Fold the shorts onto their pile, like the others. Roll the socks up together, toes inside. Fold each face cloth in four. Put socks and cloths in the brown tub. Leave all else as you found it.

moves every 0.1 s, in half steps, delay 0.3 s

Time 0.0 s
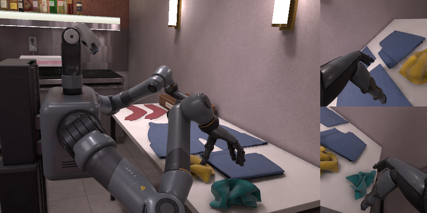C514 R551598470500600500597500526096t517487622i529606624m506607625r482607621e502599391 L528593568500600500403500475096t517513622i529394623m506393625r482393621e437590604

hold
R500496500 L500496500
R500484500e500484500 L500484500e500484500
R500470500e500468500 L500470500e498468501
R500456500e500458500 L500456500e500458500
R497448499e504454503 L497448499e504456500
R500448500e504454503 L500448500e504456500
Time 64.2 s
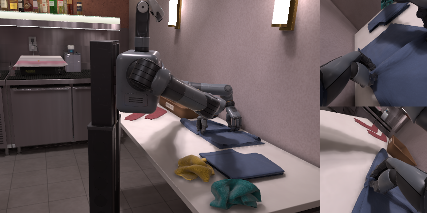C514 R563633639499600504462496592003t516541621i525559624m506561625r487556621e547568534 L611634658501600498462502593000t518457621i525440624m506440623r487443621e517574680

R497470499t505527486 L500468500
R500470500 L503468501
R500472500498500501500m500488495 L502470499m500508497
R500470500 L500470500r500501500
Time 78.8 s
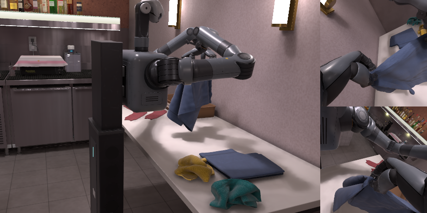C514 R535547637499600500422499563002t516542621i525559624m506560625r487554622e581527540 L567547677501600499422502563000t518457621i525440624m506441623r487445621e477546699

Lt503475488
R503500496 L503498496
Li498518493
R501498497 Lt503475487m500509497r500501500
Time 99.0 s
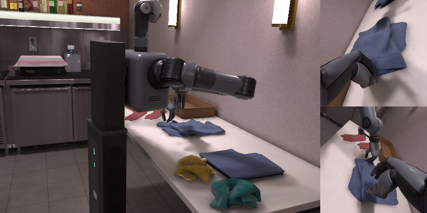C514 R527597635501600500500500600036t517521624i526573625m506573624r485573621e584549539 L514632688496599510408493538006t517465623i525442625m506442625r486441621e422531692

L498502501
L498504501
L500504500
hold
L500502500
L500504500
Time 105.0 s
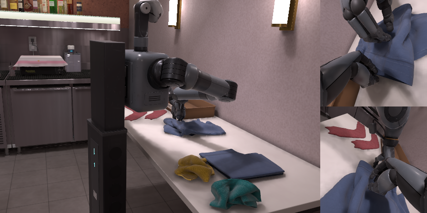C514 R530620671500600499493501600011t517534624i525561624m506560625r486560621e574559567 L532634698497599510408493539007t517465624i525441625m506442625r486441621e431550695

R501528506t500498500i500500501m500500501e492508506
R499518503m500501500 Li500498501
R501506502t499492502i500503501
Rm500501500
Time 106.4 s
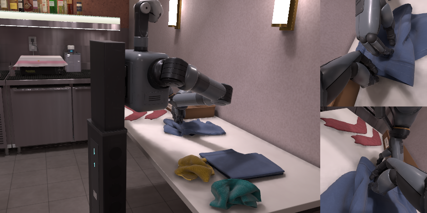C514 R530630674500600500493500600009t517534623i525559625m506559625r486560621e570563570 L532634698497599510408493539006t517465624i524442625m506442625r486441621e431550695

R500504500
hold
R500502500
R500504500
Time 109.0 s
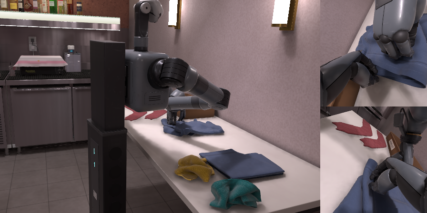C514 R519633670500600500493500600008t516535624i525559625m506559625r486560621e567569569 L532635698497599510408493539006t517465624i525442624m506442625r486441621e431550695

R481502494
R488502495
hold
Rt502499500
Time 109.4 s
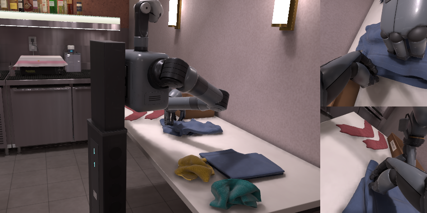C514 R515633669500600500493500600008t516535624i525559625m506559625r486560621e566570570 L532635698497599510408493539006t517465624i525442624m506442625r486441621e431550695

hold
Li500499501
R498502501t502498500
R492502497
R484502495
R481504494
R481502494 Li500498501
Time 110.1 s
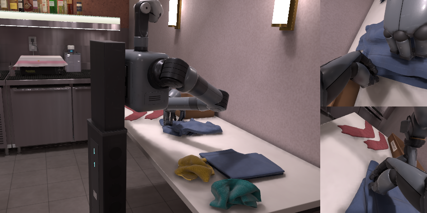C514 R514633668500600500493500600008t517535623i525559625m506559625r486560621e566571570 L532635698497599510408493539006t517465624i524442625m506442625r486441621e431550695

R482502496
R479502495t500499501
R479502495 Li500497500
R481500494t500499501
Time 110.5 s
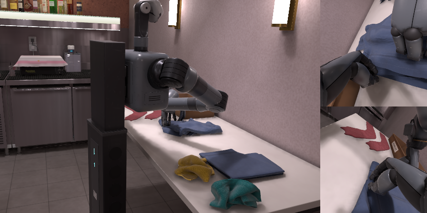C514 R510633667500600500493500600009t518534623i525559625m506559625r486560621e565572570 L532634698497599510408493539006t517465624i524442625m506442625r486441621e431550695

R481500494t500499500
R481502494
R484502495
R484502495t500501500
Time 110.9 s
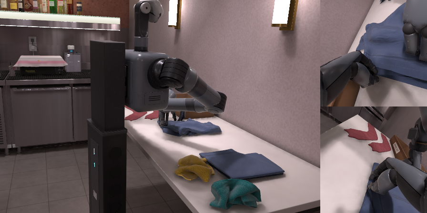C514 R506633666500600500492500600009t517534624i525559625m506559624r486560621e564573570 L532635698497599510408493539006t517465624i524442625m506442625r486441621e431550695

R489502496
hold
hold
hold
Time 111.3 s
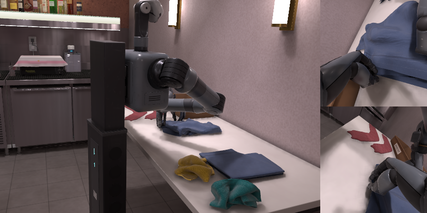C514 R503633665500600500493500600009t517533624i525559625m506559625r486560621e562574571 L532635698497599510408493539007t517465624i525442625m506442625r486441621e431550695

hold
L507504501
L514504502
Rm500501501 L518502504
L520502504
L520502504
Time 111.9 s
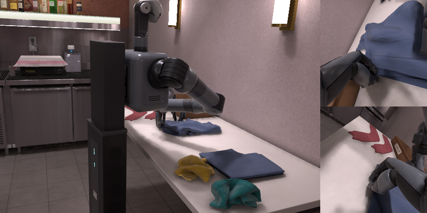C514 R502633664500600500493500600008t517534624i525559625m506559624r486560621e562575571 L533635698497599510408493539006t517465624i524443624m506442625r486441621e431550695

R500500500 L520502504
L519504502i500496502
Rm500500499 L519502502
L520502504i500495502
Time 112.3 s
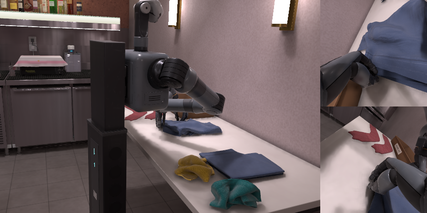C514 R502633664500600500493500600009t517534624i525559625m506560625r486560621e562575571 L536635699496599510408493539006t517465624i524443624m506442625r486441621e434553695

L519504502i500495501
Rr500499500 L513504503i501494501
hold
hold
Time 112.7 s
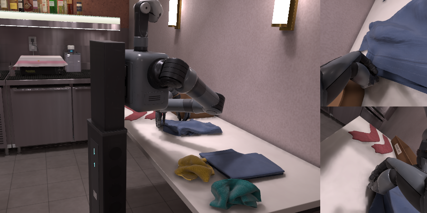C514 R502633664500600500493500600009t517534624i525559625m506559624r486560621e562575571 L540635699497599510408493539006t517465624i524444625m506442625r486441621e437555696

hold
Li500494502
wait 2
R500492500 L501496497
R500484500 L501486497
R501480502 L502480499
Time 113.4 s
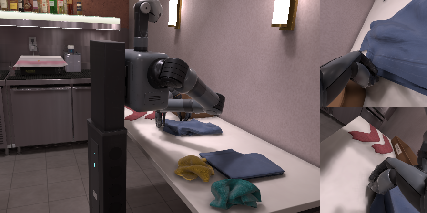C514 R502633664500600500493500600009t517534624i525559625m506560624r486559621e562575571 L541634700497599511408493539007t517465624i525442625m506442625r486441621e438556696

R502482499t499498500i500502500m500502500r500502500 L500478500t500502500i500500499m500498500r500498500
R500482500500498500500 L498480501499502498500i500502499
R500482500500496500500t500497500i500502500r500503500 L499480498499506498500t500502500i500502499m500497500
R501482502500496500500t500496500i500504500m500504500r500505500 L499482498497508499500t500504500i500498499m500495500r500496500
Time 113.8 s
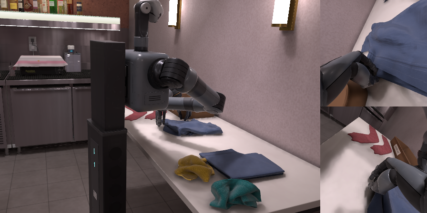C514 R502630664499600500493500600009t517534624i525559625m506560624r486559621e563574571 L542632699497599510408493539009t517465624i525437626m506442625r486441621e438555696

R501482502500496500500t500498500i500502500m500502500r500503500 L499482498496510500500t500503500i500499499m500497500r500498500
R501484502500494500500t500494500i501507500m500506500r499506500 L498484496496512500500t500507500i501494500m500494500r499493500
R502484504500494500500t500498500i500502500m500502500r500501500 L499482494496512500500t500503500i500498500m500498500r500498500
R503484505500494500500t500493500i501507500m500507500r499506500 L498482492496512500500t500507500i501493500m500493500r499493500
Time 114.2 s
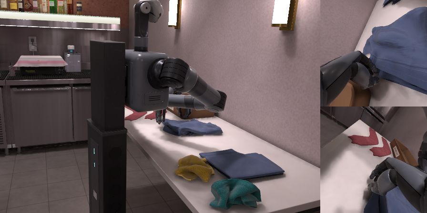C514 R502626665500600500490500600016t517531624i525562625m506563624r486563621e564572571 L541627699498600509410494543014t517468624i525438625m506438624r486438621e437552696

R504484504500494500500t500498500i500501500m500501500r500501500 L497484490496512500500t500502500i500498500m500498500r500498500
R504484504500494500500t500493500i501506500m500506500r499507500 L496486488495512498500t500507500i501493500m500493500r499493500
R503484505500494500500t500498500i500501500m500501500r500502500 L496486488495512498500t500502500i500498500m500498500r500498500
R502486508t500493500i501507500m500507500r499507500 L495486487496512500500t500507500i501493500m500493500r499493500
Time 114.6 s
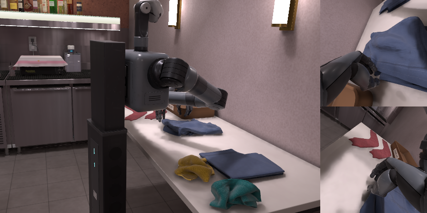C514 R502623666500600500486500599026t517526624i525568625m506568624r486568621e565569572 L541624698499600506414496551025t517474624i525433625m506432625r486432621e437551697

R504486507500496500500t500499500i500501500m500501500r500501500 L497486486496510500500t500502500i500499500m500499500r500499500
R504486507500494500500t500494500i501506500m500506500r499506500 L497488486496510500500t500507500i501494500m500494500r499494500
R504488507500494500500t500491500i501509500m500509500r499508500 L495490487496512500500t500509500i501492500m500492500r499492500
R503492505 L497494490
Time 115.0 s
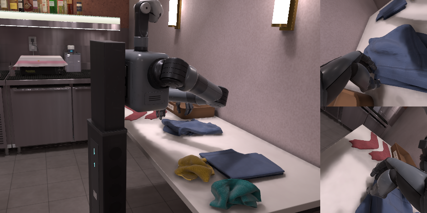C514 R503620667500600500482500598033t517522624i526571625m506571624r485572621e566567573 L540621695500600503419498558033t517478624i526428625m506428625r485428621e437550697

hold
Rr500502500 Lm500498500
hold
R503500501
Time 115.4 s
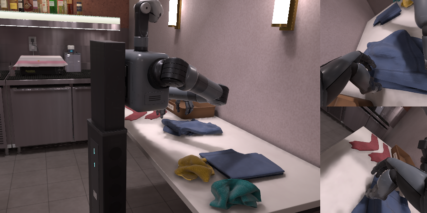C514 R504617668500600500479500598052t517513624i527581625m506581624r484581621e566565574 L540619692500600500423500564052t517487624i527419625m506419625r484419621e437550697

R525502514500498500500e507486501
R549504531502494499500
R556508537503494501500
R552510532503496501500
R544512525502496499500
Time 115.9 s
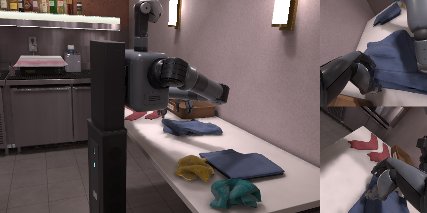C514 R507618670500600500478500597054t517511624i527582625m506582624r484582621e567564574 L540619692500600500423500564054t517489624i527419625m506418625r484418621e437550697

R535514520502494499500
R524516517
R520518512
R516522510
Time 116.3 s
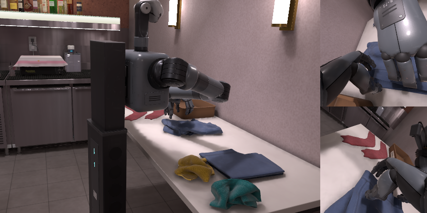C514 R518620677500600501474499596054t517511624i527582625m506582624r484582621e568561574 L540619692500600500423500564054t517489624i527419625m506418625r484418621e437550697

R511526508
R507530505
R505530502
R503520501
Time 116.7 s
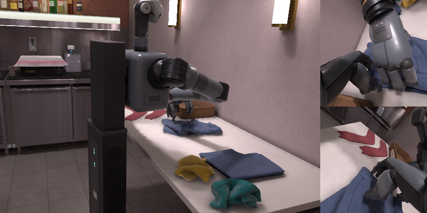C514 R522624680500600502472498596054t517511624i527582625m506582624r484582621e567562575 L540619692500600500423500564054t517489624i527419625m506418625r484418621e437550697

hold
hold
hold
hold
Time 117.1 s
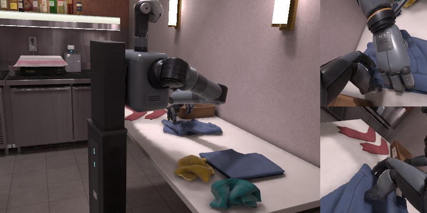C514 R523630681500600502472498596054t517511624i527582625m506582624r484582621e565564575 L540619692500600500423500564054t517489624i527419625m506418625r484418621e437550697

R500502500
hold
R500504500
R500504500
hold
R500504500
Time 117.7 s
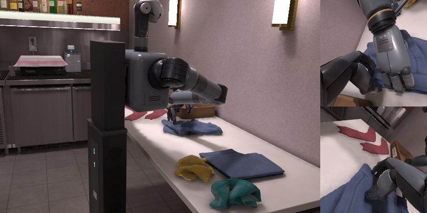C514 R523630681500600502472498596054t517511624i527582625m506582624r484582621e565565575 L540619692500600500423500564054t517489624i527419625m506418625r484418621e437550697

hold
R499504498
hold
R500504500
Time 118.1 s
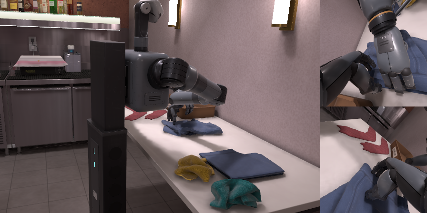C514 R523631681500600502472498596054t517511624i527582625m506582624r484582621e565565576 L540619692500600500423500564054t517489624i527419625m506418625r484418621e437550697

R500504500
R500504500
R500504500
hold
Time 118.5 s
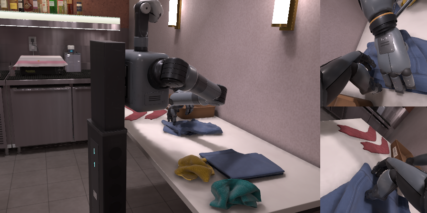C514 R523631681500600502472498596054t517511624i527582625m506582624r484582621e565565575 L540619692500600500423500564054t517489624i527419625m506418625r484418621e437550697

R499502498
R500504500
R500504500
hold
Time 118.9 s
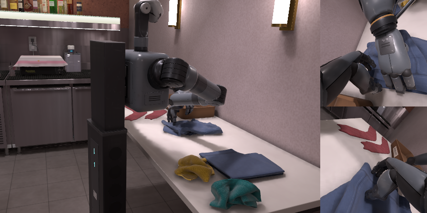C514 R523632681500600502472498596054t517511624i527582625m506582624r484582621e565566576 L540619692500600500423500564054t517489624i527419625m506418625r484418621e437550697

hold
R496502497
R490502494
R485502492
R483502493t501500499
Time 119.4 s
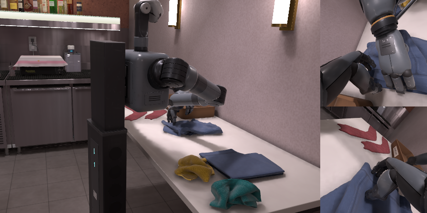C514 R523633681500600502472498596054t517511624i527582625m506582624r484582621e564566576 L540619692500600500423500564054t517489624i527419625m506418625r484418621e437550697

R481502494
R481502494
R480502492
R482502491
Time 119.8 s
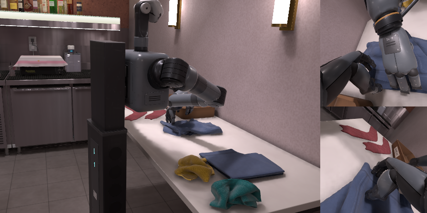C514 R520633679500600502472498596055t516511624i527582625m506582624r484582621e564567575 L540619692500600500423500564054t517489624i527419625m506418625r484418621e437550697

R483502493t502501501m500499501
R483502493
R480502492
R480502492m500499500
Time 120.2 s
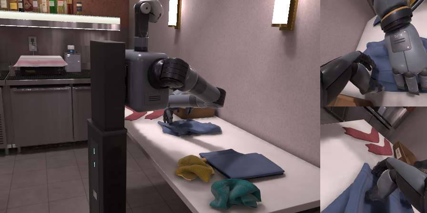C514 R516633678500600502472498596055t516511623i527582625m506583624r484582621e563569575 L540619692500600500423500564054t517489624i527419625m506418625r484418621e437550697

R481502494
R481502494t503500500
R486502494
Ri500499500
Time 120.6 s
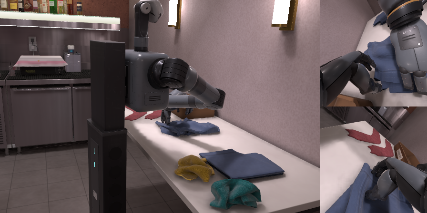C514 R513633676500600502472498596054t516511624i527582625m506582625r484582621e563570574 L540619692500600500423500564054t517489624i527419625m506418625r484418621e437550697

R496504497m500500499
hold
hold
R500502500t502501500
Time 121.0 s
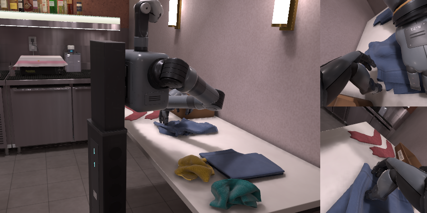C514 R510633675500600502472498596054t517511624i527582625m506582625r484582621e562571574 L540619692500600500423500564054t517489624i527419625m506418625r484418621e437550697

hold
R503502501 L503500501 B499500500
R506502504i500501500 L506500504 B497500500
R509502504 L507500505 B495500500
R510502506m500500501 L510498506 B494500500
R513502509 L513498507 B492500500
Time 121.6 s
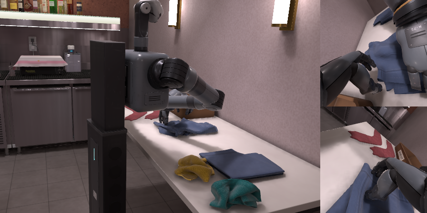C514 R510633675500600502472498596054t517512623i527581625m506582624r484582621e562571574 L540619693500600500423500564054t517489624i527419625m506418625r484418621e437550697

R516502510t501500501 L516500510 B491500500
R519502511 L517500512 B490500500
R520502512 L519500511 B488500500
R522502513 L522500513 B487500500
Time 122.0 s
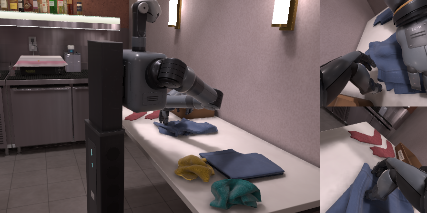C514 R510633675500600502472499596054t517511623i527582625m506582625r484582621e560570573 L540619693500600500423500564054t517489624i527419625m506418625r484418621e437552696

R524502512t501501500 L522500513 B486500500
R525502514 L525498514 B486500501
R526504516 L526500516 B485500501
R527504518t501500499 L526500516 B484500500
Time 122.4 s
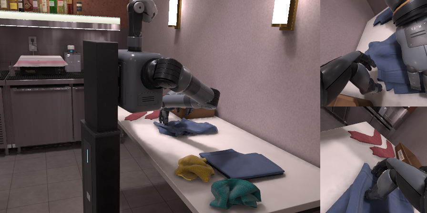C514 R510633675500600502472499596054t517512624i527582625m506582625r484582621e556569572 L540619693500600500423500564054t517489624i527419625m506418625r484418621e437555694

R529502517t501500499m500500499 L526500516 B484500500
R529502517 L526500516 B484500500
R530502519 L529500517 B483500501
R530502519t501501500 L529500517 B483500501
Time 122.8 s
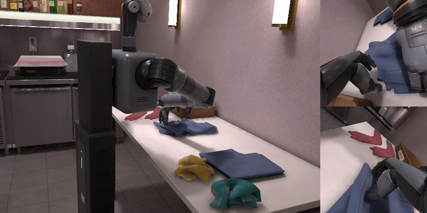C514 R510633675500600501472499596054t517511624i527582625m506582625r484582621e550567570 L540619693500600500423500564054t517489624i527419625m506418625r484418621e438557690

R529502517e498486510 L529498517500500500500 B484500500
R529502517 L529498517 B484500500
R527502518m500501501 L526502516 B484500500
R526500516 L523502515 B485500500
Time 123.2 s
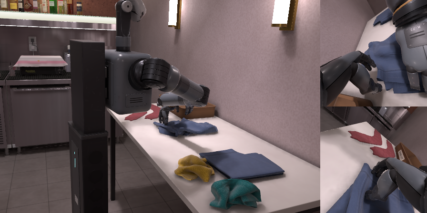C514 R510633675500600501472499596055t516511623i527582625m506582624r484582621e543565568 L539619693500600500423500564054t517489624i527419625m506418625r484418621e438559686

R525502514 L522500513 B486500500
R523502515t502502501 L522500513 B487500501
R521502514 L521500512e528496497 B488500501
R519502511 L519500511e526494498 B489500500
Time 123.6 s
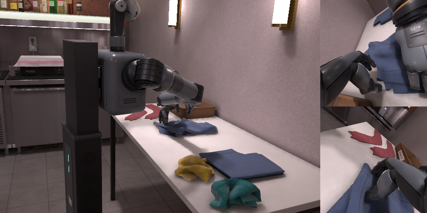C514 R510633675500600501472499596055t516511623i527582625m506582625r484582621e537563567 L539619693500600500423500564054t517489624i527419625m506418625r484418621e440561682

R516502510 L517498512 B490500500
R514502511 L513500509 B492500500
R511502508i500499500 L513500507 B493500500
R508502507m500499500 L510502506 B494500500
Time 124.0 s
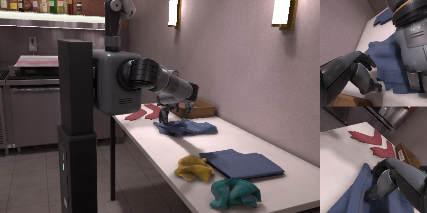C514 R509633675500600501472499596055t517511624i527582625m506582625r484582621e531562566 L539619693500600500423500563054t517489624i527419625m506418625r484418621e441560678

R507502505 L506500504 B496500500
Rt502502500 L504500503 B498500500
hold
hold
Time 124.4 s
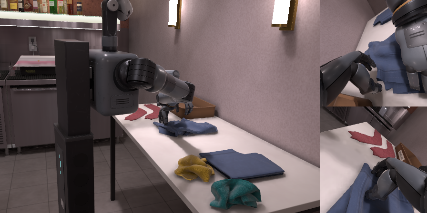C514 R509633675500600501472499596054t517511624i527582625m506582625r484582621e526562566 L539619693500600500423500563054t517489624i527419625m506418625r484418621e442560676

R500502500 L500500500
hold
Rt502502499
hold
hold
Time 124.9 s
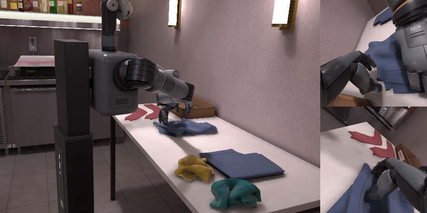C514 R509633675500600501472499596054t517511624i527582625m506582625r484582621e526562566 L539619693500600501423500563054t517489624i527419625m506418625r484418621e442560675

hold
R500500500
Rm500500499
Ri500501500
Rt501501501 L498500501t500496500i500503500m500503500r500503500
L489502505503494501500t500494500m500502500
R500500500503500501500m500500501 L480504510504488500500t501485498i499508499m500504499r501506500
L476506510504488500500t500496500i500504500m500504500
R500500500503500501500 L477508512504488500500t500497500i500505500m500505500r500505500
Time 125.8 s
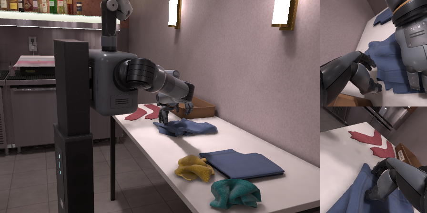C514 R509633675500600502472499596054t517512623i527582625m506582624r484582621e526562566 L539619693500600501423500563053t517488624i527419625m506418625r484419621e442560675

R500500500505500502500t501500500 L479508511504488500500t500499501i500504501m500504501r501506500
Rt500501500 L481510507505488502500m500507500r501506500
R499500498503500501500t500501500 L481512507505488502500t500497500i500505500m500505500r501506500
R499500498503500501500t500501500 L483512506504488500500t500494500i499506500m500508500r501506500
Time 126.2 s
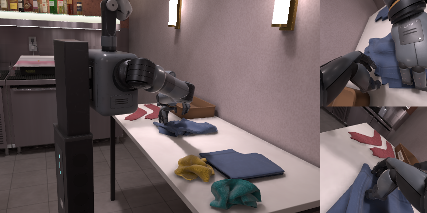C514 R509633675500600503472497596054t517512624i527582625m506582625r484582621e526562565 L534620695500600504417498556039t517480623i526425624m506423624r485424621e435560677

R500502500504502503500 L485512505504488500500t500496500i499506500m500505500r501506500
R500500500 L487514505504488500500t500494500i499508500m500507500r501506500
R502500499503500501500t501500500 L488516504505488502500t500491500m500506500r501506499
R500500500504500500500t501500500 L489516501503488501500t500496500i499506500m500505500r501506499
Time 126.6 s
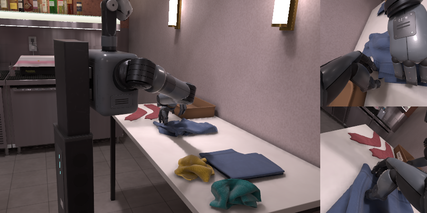C514 R509633675499600506472494596054t517512624i527582625m506582625r484582621e527563564 L530623697498600507412495548029t517476624i526431625m506430625r486432621e429560678

R500500500505500502500 L489516501503492501500t500496500i500504500m500505500
R499500498505500502500 L491516500t500497499i500504499m500502499r500502500
R499498498507500501500 L493518499t501488496i499507497m500504498
R501500497508500503500 L493522499t500498500i500501500m500502500
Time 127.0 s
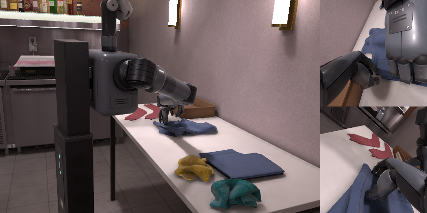C514 R509633675498600507472492596054t517512624i527582625m506582625r484582621e528563563 L528626698497599510409493541015t517469624i525438625m506437625r486438621e425560678

R502500499506500504500t500501500 L494524501t500496499i500503499m500501500
R500498500505500502500i500499500 L496522500t501491497i500506498m500503499
L497514499t500502501i500498500m500500501
Lt500499500i500500501m500501500
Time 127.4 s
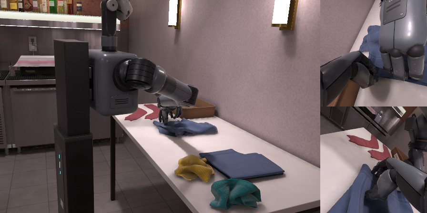C514 R509632675496599512472487595055t517511624i527582625m506582625r484582621e530565561 L526630698497599511408493539001t518461622i524445623m506442624r486441621e424561677

Lt501494498i500503499m500502499r501506500
Lt499504501i500497501m500499500r500501500
Lr500499500
L500502500
